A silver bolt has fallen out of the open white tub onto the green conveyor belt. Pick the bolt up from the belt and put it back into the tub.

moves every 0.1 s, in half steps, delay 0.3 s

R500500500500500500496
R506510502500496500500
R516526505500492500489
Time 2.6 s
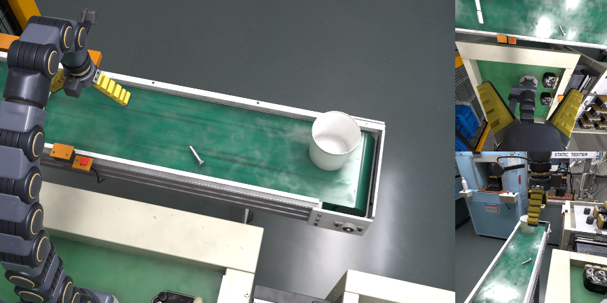C564 R444718379500600501598500480088e436669333

R529548510500486500500
R543568515500480500489
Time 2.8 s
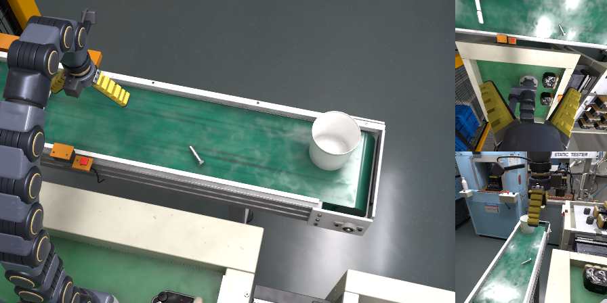C564 R444718379500600501598500481084e436669333

R551582519500474500500
R555586519500472500488
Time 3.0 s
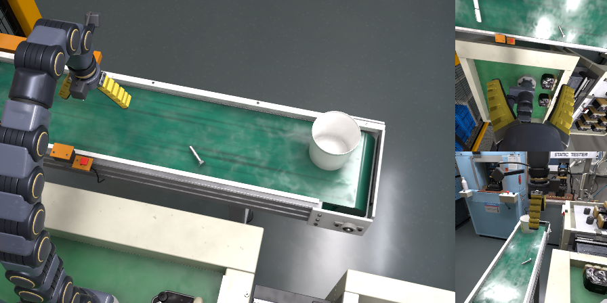C564 R446722380500600501599500485075e437670333

R555588517500472500500
R555590519500472500488
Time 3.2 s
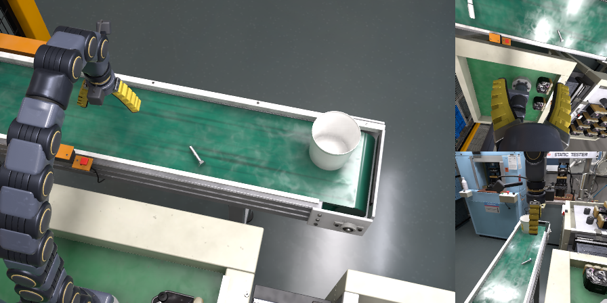C564 R451730382500600500600500493066e441672335

R555590521500472500500
R555588519500474500488
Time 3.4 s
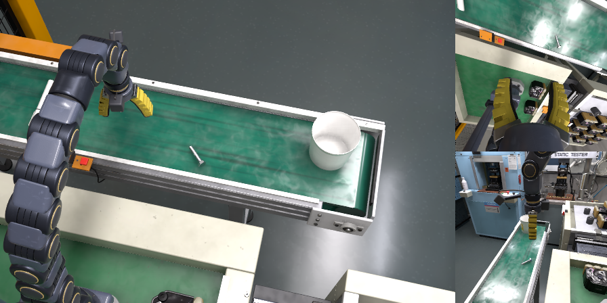C564 R457740384500600500600500504056e445676339

R555590517500474500500
R555590519502472498489
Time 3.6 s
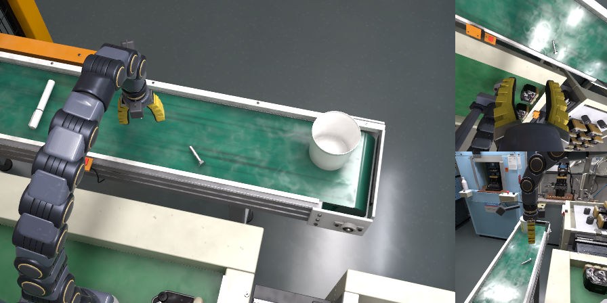C564 R463750387499600500599501514047e451680343

R553590519502472498500
R551590519500474500500
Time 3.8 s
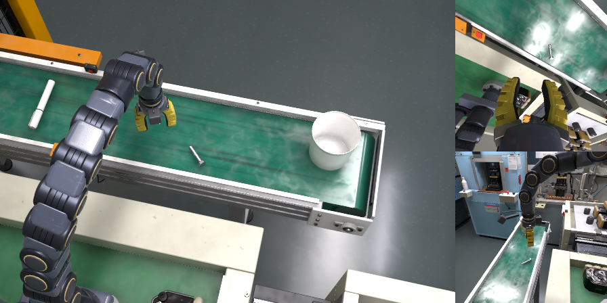C564 R469759389499600500597501524037e456686347

R545588515500476500500
R539586514502478498500
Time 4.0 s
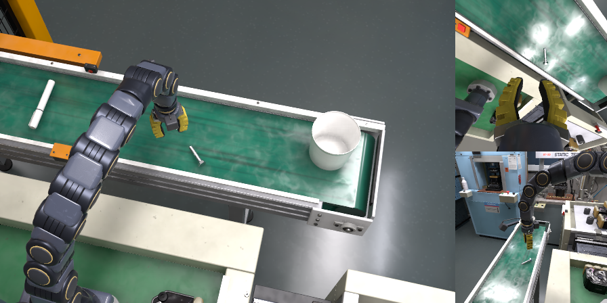C564 R475769391500600500594500535028e462692351

R527570510502482498500
R516546507500488500500
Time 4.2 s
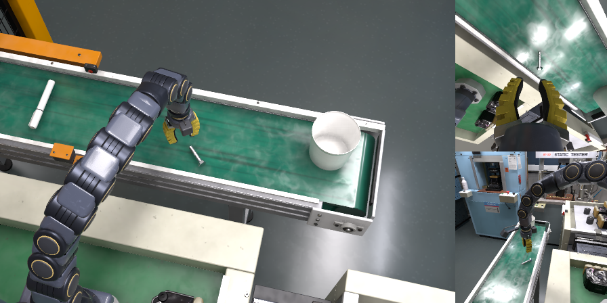C564 R481779393499600499590501543028e467699355

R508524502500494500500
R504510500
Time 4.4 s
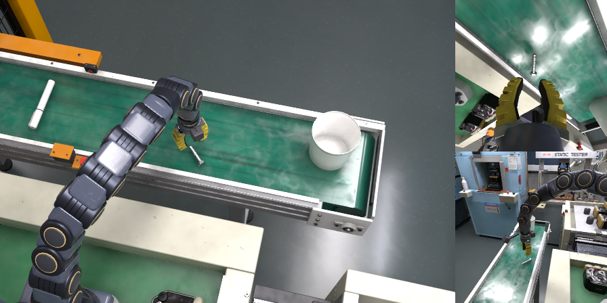C564 R484788394500600500586500550028e471705359

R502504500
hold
